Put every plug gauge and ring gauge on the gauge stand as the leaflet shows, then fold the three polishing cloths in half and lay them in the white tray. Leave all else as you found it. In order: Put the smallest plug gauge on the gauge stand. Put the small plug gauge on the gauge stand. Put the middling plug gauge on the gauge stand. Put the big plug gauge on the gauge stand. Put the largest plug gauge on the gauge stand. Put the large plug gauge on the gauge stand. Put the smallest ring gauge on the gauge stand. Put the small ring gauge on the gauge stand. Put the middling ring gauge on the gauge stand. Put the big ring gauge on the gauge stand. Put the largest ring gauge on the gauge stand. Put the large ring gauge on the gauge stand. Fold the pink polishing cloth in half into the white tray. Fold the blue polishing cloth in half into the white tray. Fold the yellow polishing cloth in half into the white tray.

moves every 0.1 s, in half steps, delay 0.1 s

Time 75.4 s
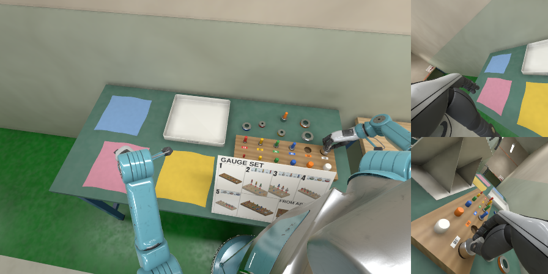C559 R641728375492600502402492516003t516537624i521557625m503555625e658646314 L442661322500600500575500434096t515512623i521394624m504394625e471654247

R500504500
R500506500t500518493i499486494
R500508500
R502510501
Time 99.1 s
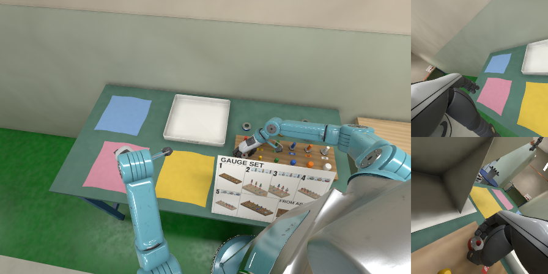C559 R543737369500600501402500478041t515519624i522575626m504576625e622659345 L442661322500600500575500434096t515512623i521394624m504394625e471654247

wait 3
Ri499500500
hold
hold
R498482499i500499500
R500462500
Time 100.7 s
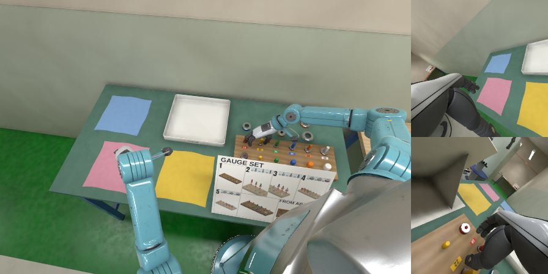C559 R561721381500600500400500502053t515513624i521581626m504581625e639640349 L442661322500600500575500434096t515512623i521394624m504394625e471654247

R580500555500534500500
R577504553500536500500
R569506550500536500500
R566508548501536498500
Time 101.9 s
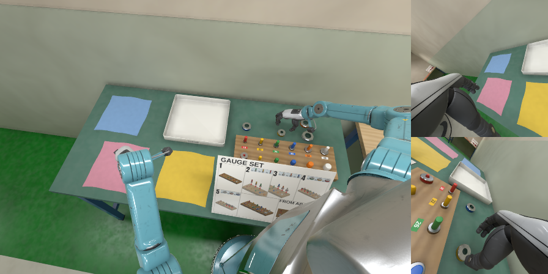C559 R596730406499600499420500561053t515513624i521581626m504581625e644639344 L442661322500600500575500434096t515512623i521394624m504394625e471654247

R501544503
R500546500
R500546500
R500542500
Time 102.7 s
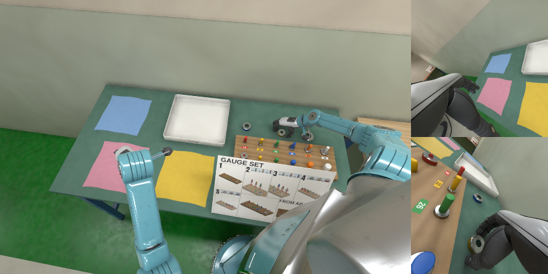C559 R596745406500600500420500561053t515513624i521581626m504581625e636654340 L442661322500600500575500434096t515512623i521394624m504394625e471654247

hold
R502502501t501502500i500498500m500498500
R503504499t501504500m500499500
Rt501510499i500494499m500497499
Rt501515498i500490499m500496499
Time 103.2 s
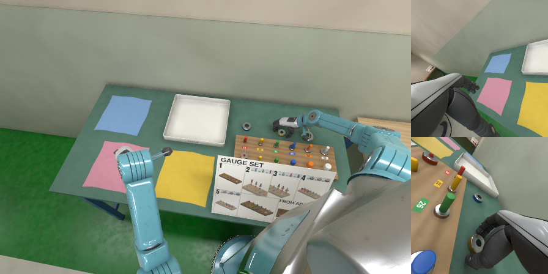C559 R596745406500600500420500561050t515515624i521580626m504580625e636654340 L442661322500600500575500434096t515512623i521394624m504394625e471654247

Rt501517497i500489498m500495499
Rt501514498i500491499m500494500
Rt500510498i499491499m500494500
Ri499490499
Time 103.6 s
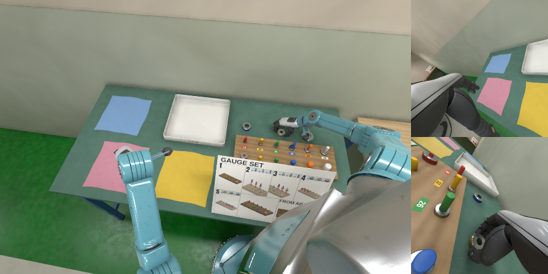C559 R596745406500600500420500561034t516526623i521574625m504575625e636654340 L442661322500600500575500434096t515512623i521394624m504394625e471654247

Rt500511498i499489498m500494499
hold
R500500500t501512497
R500488500e510480507
R502470501
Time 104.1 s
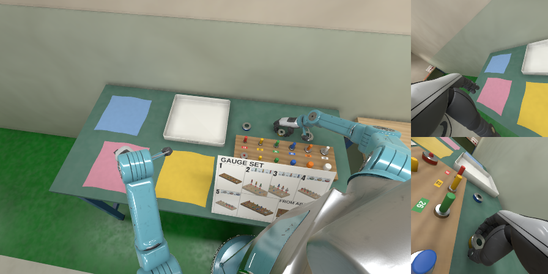C559 R596744406500600500420500561033t516525624i521573625m504574625e637653341 L442661322500600500575500434096t515512623i521394624m504394625e471654247

R502448501
R500434500
R496426498
R494426495
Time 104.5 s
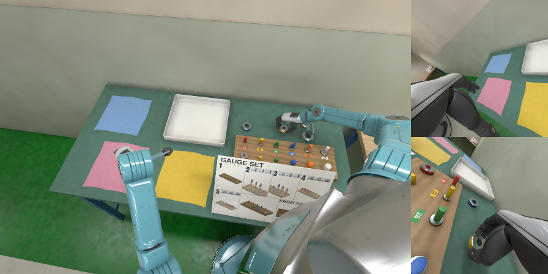C559 R596732406500600500421500561033t516525624i521573625m504574625e644640344 L442661322500600500575500434096t515512623i521394624m504394625e471654247

R484438486500492500500
R473454477500484500500
R466472469500474500500
R461484464500468500500e498498504
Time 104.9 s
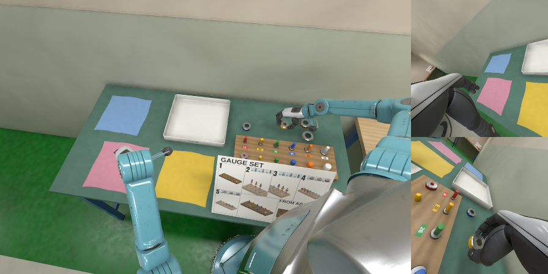C559 R591721401500600500414500552033t516525624i521573625m504574625e647628347 L442661322500600500575500434096t515512623i521394624m504394625e471654247

R459492461500466500500e497506501
R456496457500464500500e495510502
R453498454497464501500
R454500452497466501500
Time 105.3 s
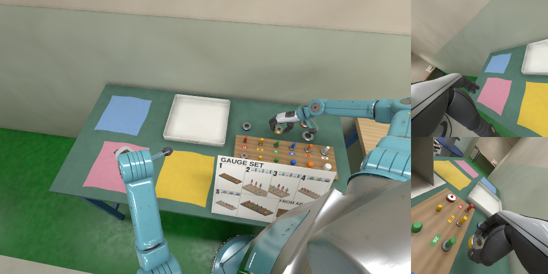C559 R582720392500600500404500528033t516525624i521573625m504574625e646630347 L442661322500600500575500434096t515512623i521394624m504394625e471654247

R454504448500466500500
R454506443500464500500
R452510438500464500500
R450514433500466500500
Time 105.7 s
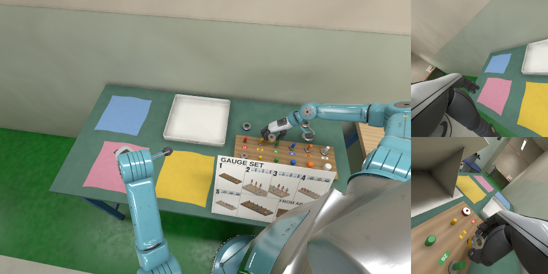C559 R572722380501600500400501502033t516525624i521573625m504574625e644635347 L442661322500600500575500434096t515512623i521394624m504394625e471654247

R452516432500468500500
R458516439499470502500
R469522453499478502500
R479526468498486499500
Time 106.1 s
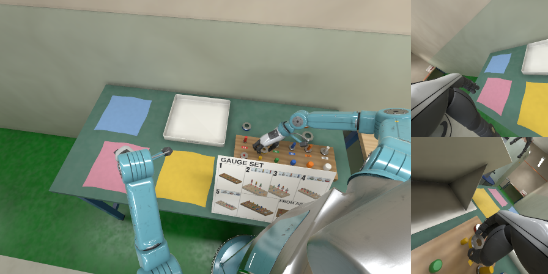C559 R563726368500600500402500481033t516525624i521573625m504574625e640642346 L442661322500600500575500434096t515512623i521394624m504394625e471654247

R491526485
R497522497500498500500
R500512500t500513497m501495499
R500504500
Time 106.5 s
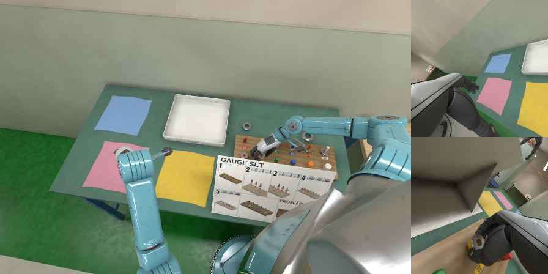C559 R562730366501600500402501478033t516525624i521573625m504574625e638647344 L442661322500600500575500434096t515512623i521394624m504394625e471654247

hold
hold
R502500501502500501500
R506500501
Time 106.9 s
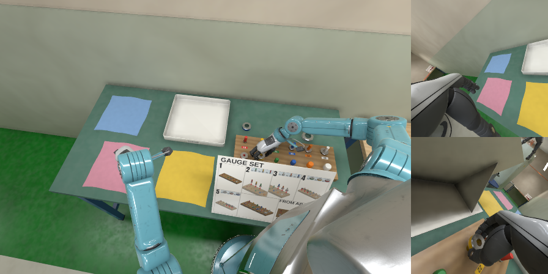C559 R562731366500600500402500478033t515525624i521573625m504574625e638647344 L442661322500600500575500434096t515512623i521394624m504394625e471654247

R504502502502500501500
R502504501
R500508500
R500510500
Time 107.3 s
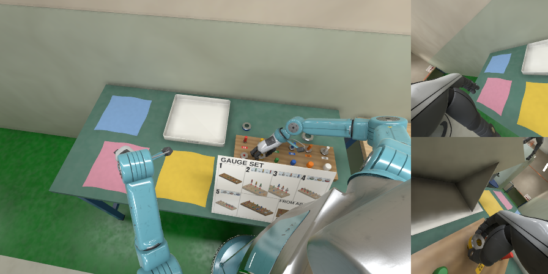C559 R562732366500600501402500478033t515525624i521573625m504574625e638647344 L442661322500600500575500434096t515512623i521394624m504394625e471654247

R500512500
R500514500
R500516500
R500516500
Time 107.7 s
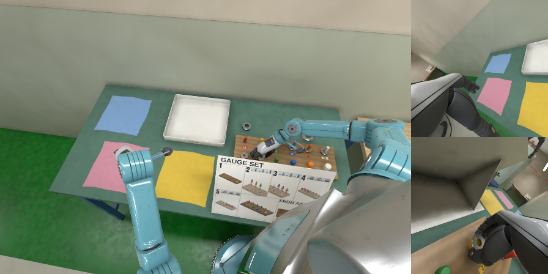C559 R562735366500600501402500478033t515525624i521573625m504574625e637650343 L442661322500600500575500434096t515512623i521394624m504394625e471654247

R500512500
R500508500
R500506500
hold
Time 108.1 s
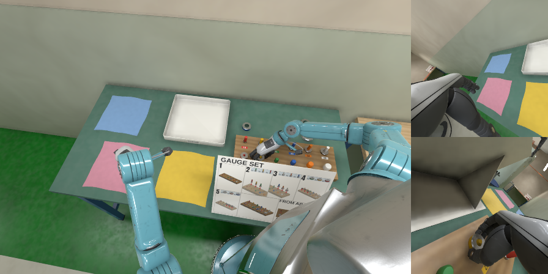C559 R562737366500600501402500478033t515525624i521572625m504574625e636651342 L442661322500600500575500434096t515512623i521394624m504394625e471654247

hold
R500500500
hold
hold
Rt500510498i500493499m500496499
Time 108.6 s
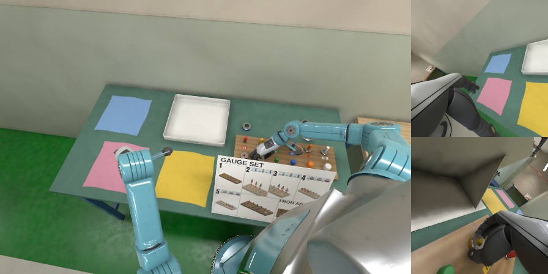C559 R562737366500600501402500478033t515525624i521572625m504574625e636651342 L442661322500600500575500434096t515512623i521394624m504394625e471654247

Rt500503500i500498500m500498500
Rt500499500i500501500m500501500
Rt500499500i500501500m500502500
Rt500499500i500502500m500502500
Rt500498500i500502500m500503500
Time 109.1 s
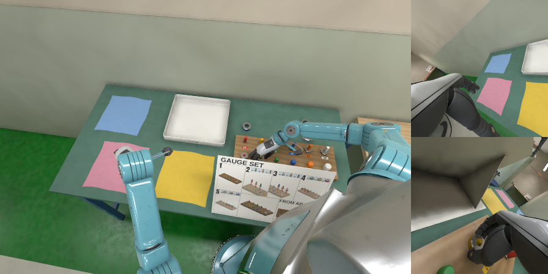C559 R562737366500600501402500478037t515523624i521574625m504575625e636651342 L442661322500600500575500434096t515512623i521394624m504394625e471654247

Rt500493500i500506500m500505500
Rt500493500i500505500m500504500
Rt500494500i500502500m500501500
hold
